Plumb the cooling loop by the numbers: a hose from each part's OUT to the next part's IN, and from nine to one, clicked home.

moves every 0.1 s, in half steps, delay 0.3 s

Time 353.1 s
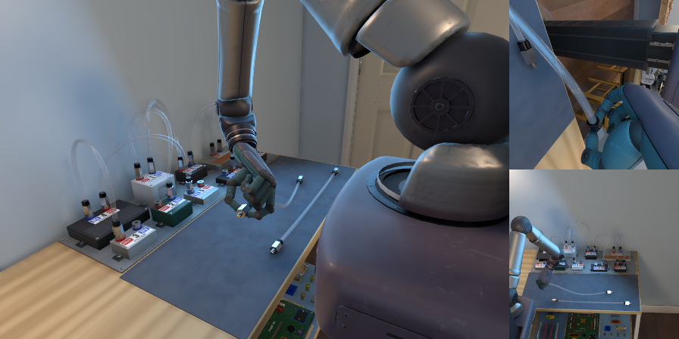C524 R493580375457571444589523461005t518532607i519561608m507545563r490543556l478542551e501459368

R494490572545488521500
R495494571546490520500
R494494572545492518500
R494498572545494518500
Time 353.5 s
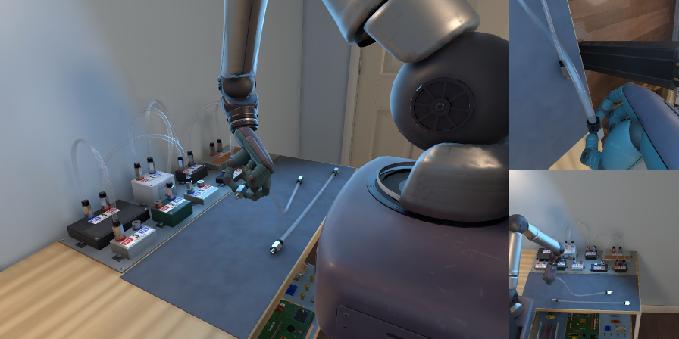C524 R491577388451576458587543476006t518532607i519561608m507545561r490544555l478543550e506453364

R492500573545496515500
R494502575548496513500
R494502575549498511500t501513492i501487492l500499501
R492504576549498508500t502516490i502484490m500499501
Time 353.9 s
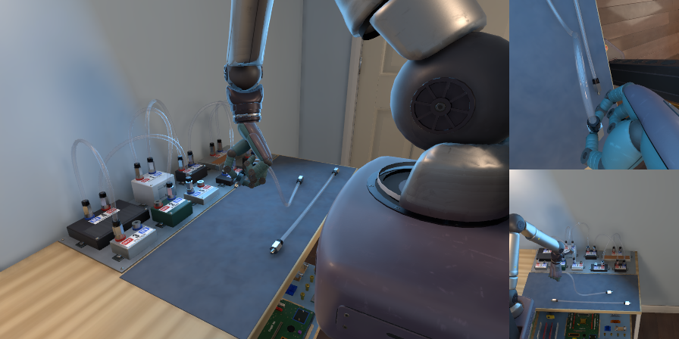C524 R489577401444579475582557494006t518532607i519560608m507546562r490543555l478542550e509449361

R491506578549500508500t502518489i503482489
R491508580549500503500t502521487i504480487
R491510583550502500500t502523485i505478485
R488512586550502497500t502525482i504476482
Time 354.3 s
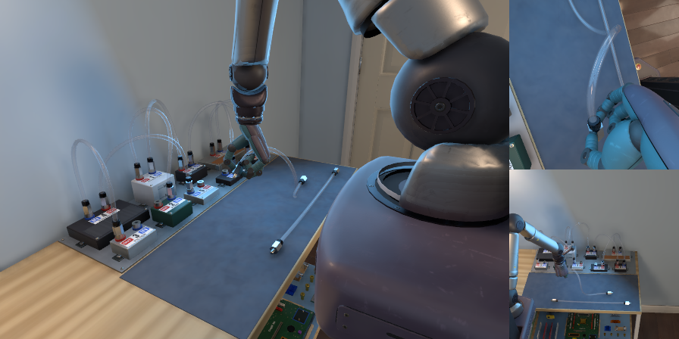C524 R487577415438579496578562512006t518532607i518561608m507545562r490543556l478542550e510448360

R486516587548502493500i505476482
R486518587547502489500
R486520590547504486500
R485522592546504481500
